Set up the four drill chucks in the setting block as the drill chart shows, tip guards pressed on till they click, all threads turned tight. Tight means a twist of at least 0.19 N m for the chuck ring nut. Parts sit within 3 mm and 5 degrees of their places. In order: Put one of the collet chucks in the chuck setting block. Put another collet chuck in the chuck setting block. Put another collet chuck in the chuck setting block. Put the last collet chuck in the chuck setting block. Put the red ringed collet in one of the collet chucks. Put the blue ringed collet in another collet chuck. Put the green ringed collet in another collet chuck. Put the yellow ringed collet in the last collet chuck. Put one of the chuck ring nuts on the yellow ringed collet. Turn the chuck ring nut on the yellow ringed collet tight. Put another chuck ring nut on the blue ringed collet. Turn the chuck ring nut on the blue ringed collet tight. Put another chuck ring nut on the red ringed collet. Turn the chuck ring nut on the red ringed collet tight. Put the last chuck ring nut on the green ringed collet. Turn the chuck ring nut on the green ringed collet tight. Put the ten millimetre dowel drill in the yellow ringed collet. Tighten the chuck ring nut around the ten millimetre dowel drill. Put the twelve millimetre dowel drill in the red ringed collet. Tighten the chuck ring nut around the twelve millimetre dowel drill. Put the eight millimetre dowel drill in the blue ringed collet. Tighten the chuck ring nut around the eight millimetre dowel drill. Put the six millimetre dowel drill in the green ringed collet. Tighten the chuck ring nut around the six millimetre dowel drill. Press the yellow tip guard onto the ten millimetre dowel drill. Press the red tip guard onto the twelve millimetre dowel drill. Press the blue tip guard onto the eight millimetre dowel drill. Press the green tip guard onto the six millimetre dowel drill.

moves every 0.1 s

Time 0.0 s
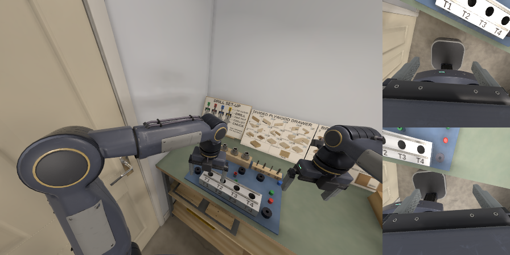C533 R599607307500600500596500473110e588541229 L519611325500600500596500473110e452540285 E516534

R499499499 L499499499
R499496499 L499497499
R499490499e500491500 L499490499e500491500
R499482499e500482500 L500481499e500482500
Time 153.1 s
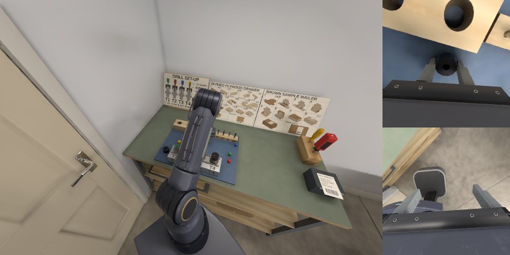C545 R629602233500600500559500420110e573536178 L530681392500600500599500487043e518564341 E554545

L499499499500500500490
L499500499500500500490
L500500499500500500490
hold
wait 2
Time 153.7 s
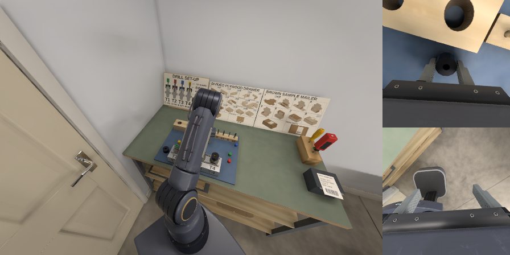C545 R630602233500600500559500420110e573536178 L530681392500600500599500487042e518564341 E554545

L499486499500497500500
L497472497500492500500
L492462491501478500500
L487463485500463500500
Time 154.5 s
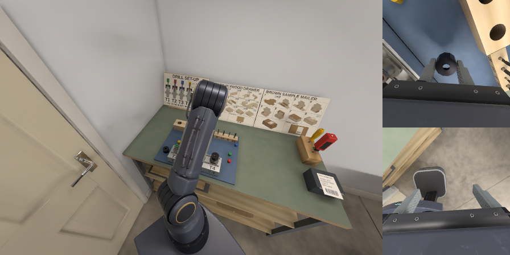C545 R630602233500600500559500420110e573537178 L522662383500600500576500565042e517550326 E554545

L483485481500450500500
L483485481500451500500
L483485481500450500500
L484485481500449500500
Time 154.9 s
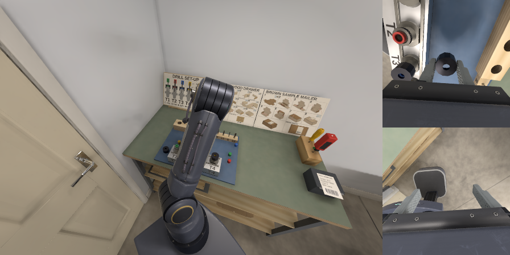C545 R630602233500600500559500420110e573536178 L515656376500600501514499599042e517544318 E554545

L484485481499450500500
L484485481500450500500e512495479
L484485481500450500500e516497479
L483485481500449500500e518500479
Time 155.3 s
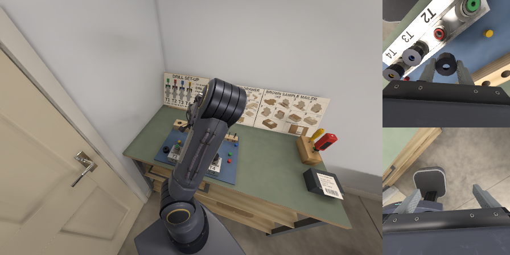C545 R630602233500600500559500420110e574537178 L509650368500600501445500583042e522542309 E554545

L483485481499450500500
L484487481499451500500
L485494483500454500500
L486503484500458501500
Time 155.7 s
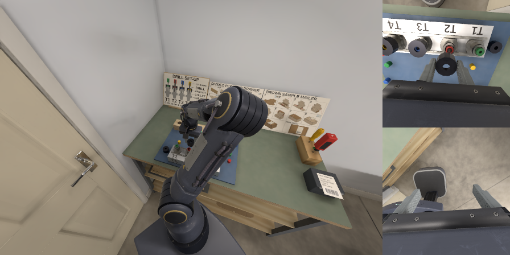C545 R630602233500600500559500420110e574537179 L503645362501600500406501534042e530543302 E554545

L491511490500474501500
L495514495500488500500
L498511499
L499506499
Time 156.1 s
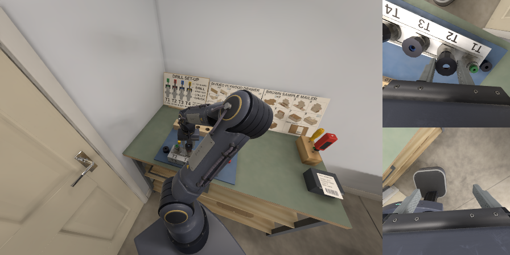C545 R630602233500600500559500420110e573537178 L500650358500600500400500502042e534546304 E554545

hold
hold
hold
L500501501
L500503501
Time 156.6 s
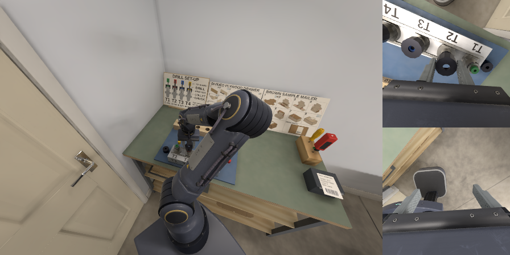C545 R630602233500600500559500420110e573537179 L500651358500600500400500502042e534546305 E554545

L499506501
L499507500
L499507499
L499506499
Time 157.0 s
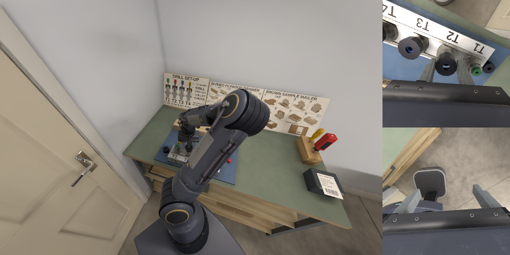C545 R630602233500600500559500420110e573537178 L500654359500600500400500502042e534547307 E554545

L500505499
L499504500
L499503500
L499502499
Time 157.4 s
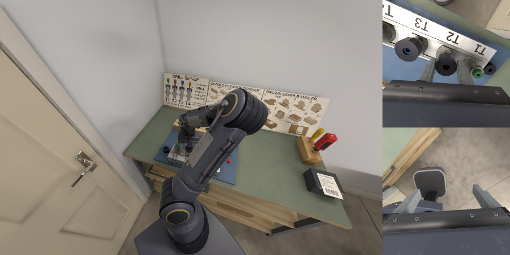C545 R630602233500600500559500420110e573537178 L500656359500600500400500502042e534548308 E554545

hold
hold
L500501499500523500500
L500501499500546500500
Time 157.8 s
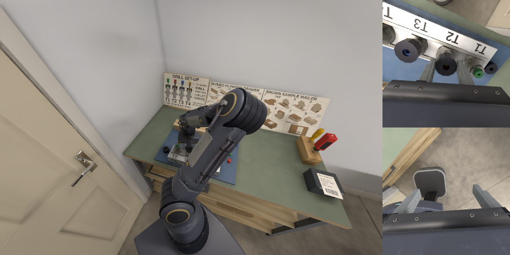C545 R630602233500600500559500420110e573537179 L500657359500600500401500514042e532547308 E554545

L500501499500557500500
L500501499500557500500e463484502
L500501499500558500500
L499501499500558500500
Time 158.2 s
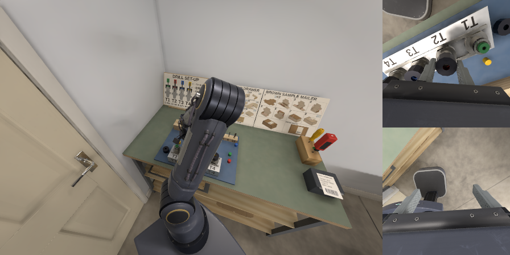C545 R630602233500600500560500420110e574537179 L501657359500600500442500581042e517540309 E554545

L499501499500558500500
L499501499500558500500
L499501499500559499500
L499501499500558499500
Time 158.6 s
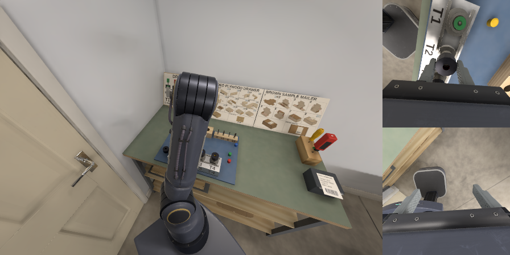C545 R630602233500600500559500420110e574537179 L500657359499600500511500599042e504537310 E554545

L499501499500557500500
L499501499500558500500
L499501499500559500500
L499501499500558500500
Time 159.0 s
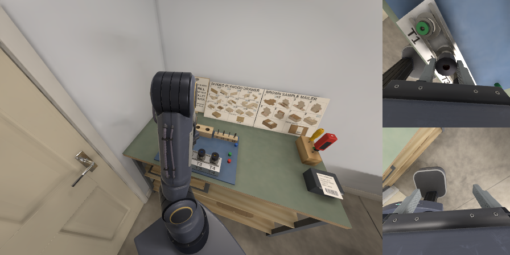C545 R630602233500600500559500420110e574537179 L501657359500600500580500560042e493537311 E554545

L499501500500558500500
L499501500500559500500
L499501500500557500500
L499501500500558500500
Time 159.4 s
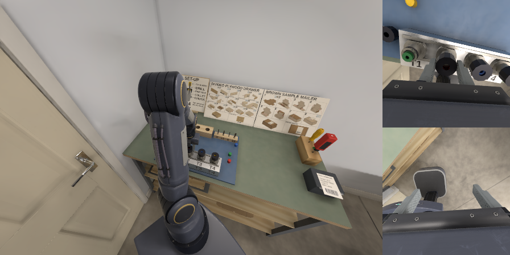C545 R630602233500600500559500420110e574537179 L501657359500600500596500472042e488537311 E554545

L499501500500558500500
L499501500500558500500
L499501500500557500500
L500501500500559500500
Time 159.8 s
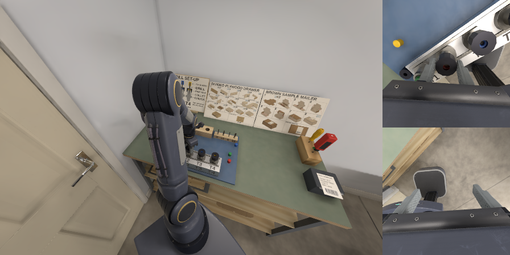C545 R630602233500600500559500420110e574537179 L500657359500600500545500411042e485537312 E554545

L500501500500558500500
L500501500500557500500
L499501500500558500500
L499501499501558500500
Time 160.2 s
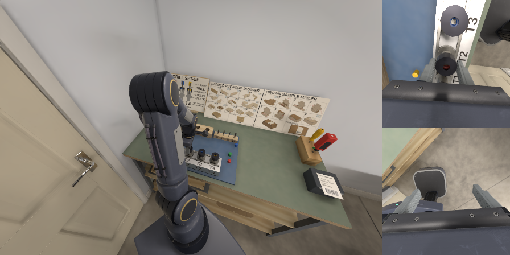C545 R630602233500600500559500420110e574537179 L501657359500600500474500403042e483538312 E554545

L500501499501558500500
L500501500500553500510
L500501500500534500509
hold
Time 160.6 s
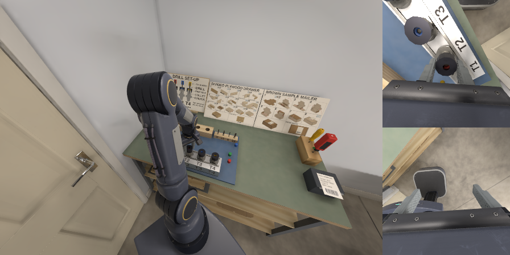C545 R630602233500600500559500420110e574537179 L501657359500600500413500452042e482538313 E554545

L499501499501503500500
hold
L499500499500500500500
L500499499500496500500
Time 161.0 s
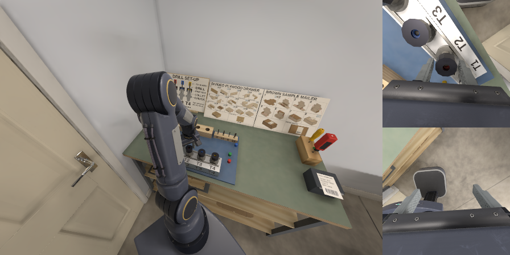C545 R630602233500600500559500420110e574537179 L500657359500600500411500454051e482538312 E554545

L499499499500478500500
L499499499500458500500
L499500500500448500500
L500500500500445500500
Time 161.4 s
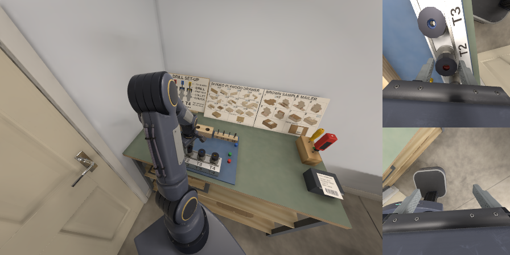C545 R630602233500600500559500420110e574537179 L500657359500600500436500423051e483538313 E554545

L500499499500444500500
L500499499500445500500e506499498
L499499499500445500500
L499499499500445500500
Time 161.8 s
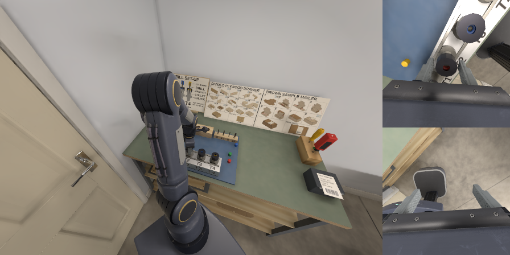C545 R630602233500600500559500420110e574537179 L501657359500600500520500402051e485538312 E554545

L499499499500446500500
L499500499500445500500
L500500499501445500500
L499499499501446500500e509499498
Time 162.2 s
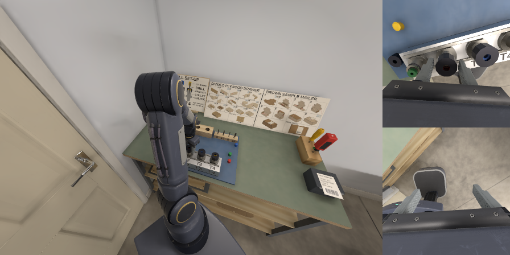C545 R630602233500600500559500420110e574537179 L501657359500600500584500446051e487537312 E554545

L499499499500446500500
L500499499500445499500
L499499500500444499500
L499499499500446500500
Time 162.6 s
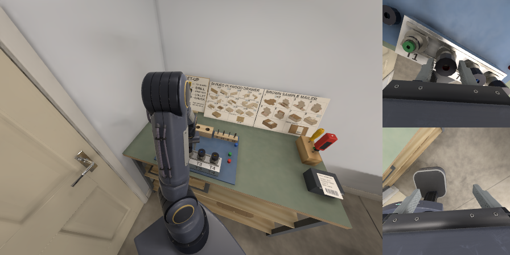C545 R630602233500600500559500420110e574537179 L501657359500600500598500520051e490537311 E554545

L499500499500445500500
L500500499500445500500
L499499499500445500500e522500498
L499499499500446500500
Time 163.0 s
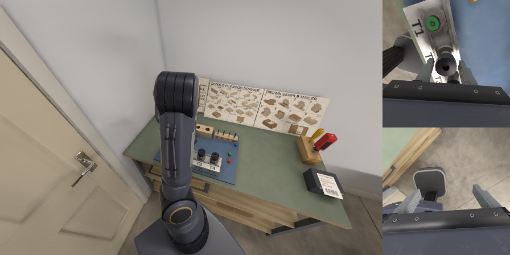C545 R630602233500600500559500420110e574536179 L501657359500600500562500579051e498537310 E554545

L500499499500446500500
L499500499500445500500
L499499500500445500500
L499499499500446500500
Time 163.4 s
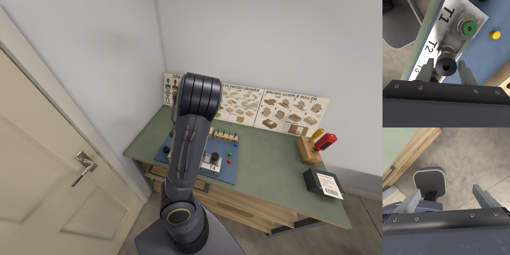C545 R630602233500600500559500420110e574537179 L500657359500600500478500598051e509538310 E554545

L499499499501445500500
L500500499501445500500
L500500499500445500500
L499500500500449500500
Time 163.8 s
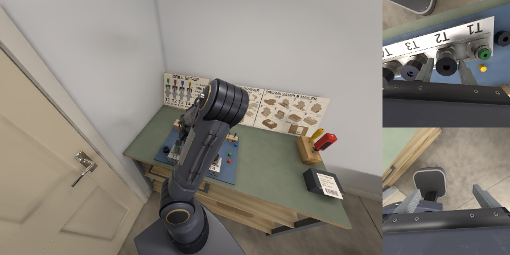C545 R630602233500600500559500420110e574537179 L501657359500600500415500553051e523542309 E554545

L499499500500456500500
L499499499500468500460
L499500499500481499460
L499500499500492499460
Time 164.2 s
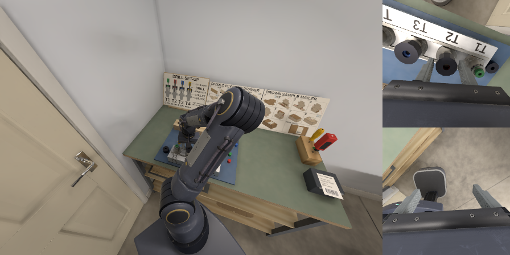C545 R630602233500600500559500420110e573537179 L500657359500600500400500508051e532547309 E554545

L499500499500498500460
L499499499500500500490
L499499499500500500490
L499499500500500500490
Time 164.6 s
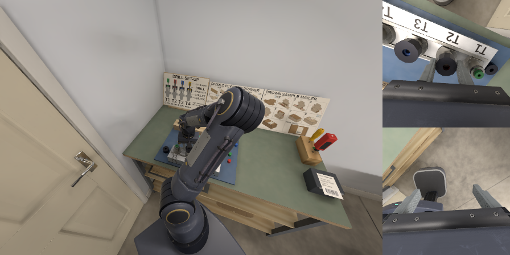C545 R630602233500600500559500420110e573537178 L500657359500600500400500504041e532547309 E554545

hold
hold
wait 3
L499499499500523500500
L499500499500546500500
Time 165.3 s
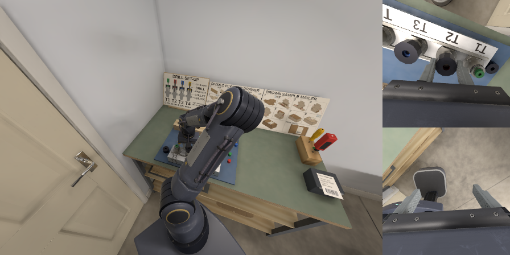C545 R630602233500600500559500420110e573537179 L500657359500600500401500516041e530546309 E554545

L499500499500556500500
L499500499500557500500
L499500499500556500500
L499500499500557500500
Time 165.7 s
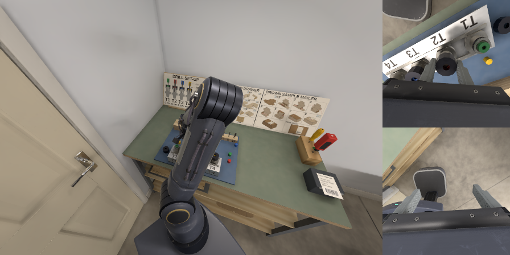C545 R630602233500600500559500420110e574537179 L500657359500600500436500577041e516540309 E554545

L499500499500557500500
L499500500500556499500
L499500500500556499500
L500500500500557499500
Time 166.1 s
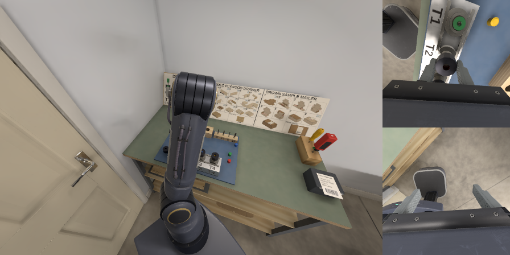C545 R630602233500600500559500420110e574537179 L500657359500600500512500599041e503537310 E554545

L500500500500558499500
L500500500500557499500
L500500500500556499500
L500500500500556499500
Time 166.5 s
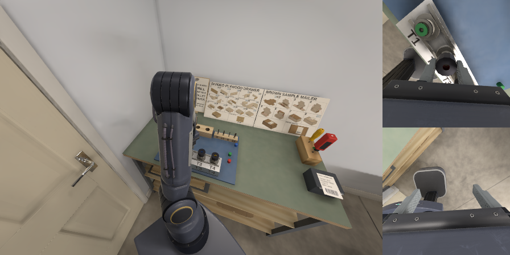C545 R630602233500600500559500420110e574537179 L500657359500600500587500549041e493537311 E554545

L500500500500557499500
L500500500500557499500
L500500500500558500500
L500500500500556500500
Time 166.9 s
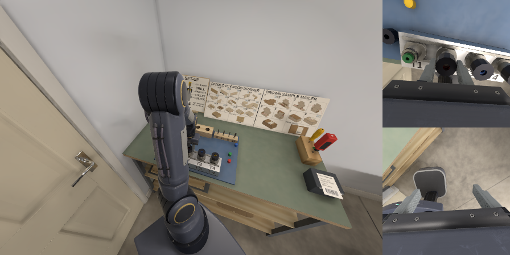C545 R630602233500600500559500420110e574537179 L500657359500600500595500468041e488537312 E554545

L500500500500556500500
L500500500500556500500
L500500500500556500500
L500500500500558500500
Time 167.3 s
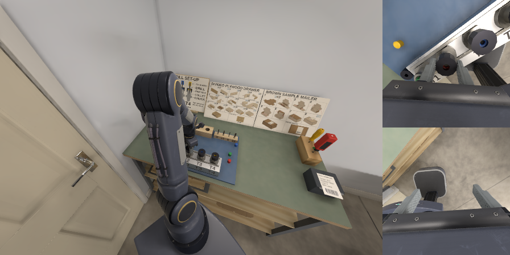C545 R630602233500600500559500420110e574537179 L500657359500600500542500409041e485538312 E554545

L500500500500557500500
L500500500500556500500
L500500500500557500500
L500500500501557500500
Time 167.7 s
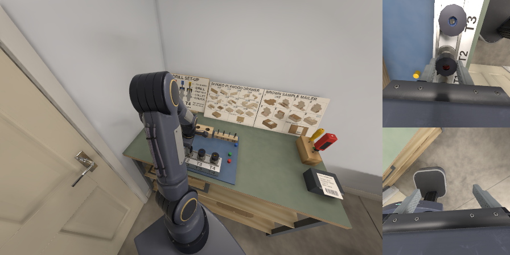C545 R630602233500600500559500420110e574537179 L500657359500600500461500408041e483538313 E554545

L500500500501557500500
L500500500500554500510
L500500500500533500500
L500500500501514500500
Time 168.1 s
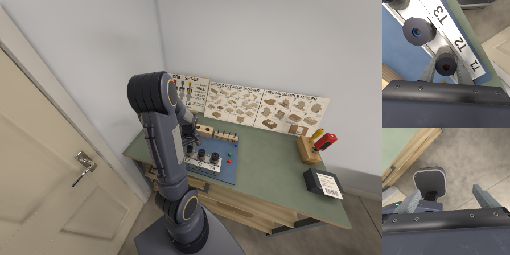C545 R630602233500600500559500420110e574537179 L501657359500600499413500451041e482538313 E554545

hold
hold
hold
L499499498500496500500
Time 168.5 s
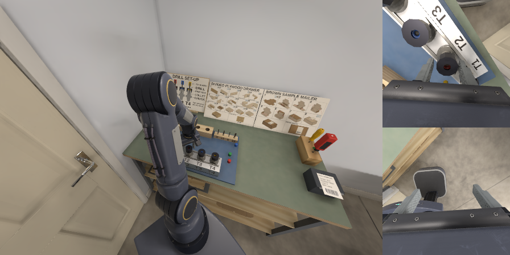C545 R630602233500600500559500420110e574537179 L501657359500600500410500456051e482538313 E554545

L499499498500478500500
L499499499500458500500
L499500499500448500500
L499500499500445500500
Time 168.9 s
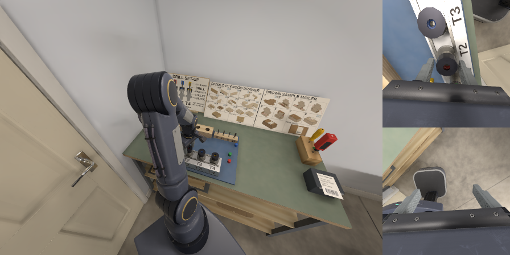C545 R630602233500600500559500420110e574537179 L500657359500600500442500418051e482538312 E554545

L500500499500445499500e507499499
L500499499500445499500
L500499499500445500500
L499499499500446500500
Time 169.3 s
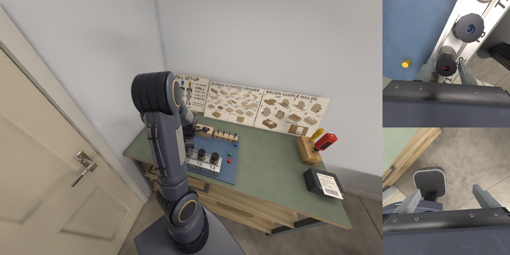C545 R630602233500600500559500420110e574537179 L501657359500600500509500400051e485538312 E554545

L499499500500446500500
L499500499500445500500
L499500499500445500500
L499499499500446500500
